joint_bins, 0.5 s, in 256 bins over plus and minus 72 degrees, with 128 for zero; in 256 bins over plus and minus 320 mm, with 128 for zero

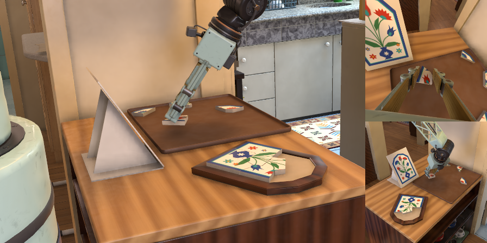R joints -47 65 77 41 57 43, 489 761 73, -52 24 -82, 41 91 1, 47. Torso joints 180. Camera 151 -516 439, 26 92 -29, 95 -29 -7

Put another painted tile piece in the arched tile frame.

129 133 111 103 153 110 47 128
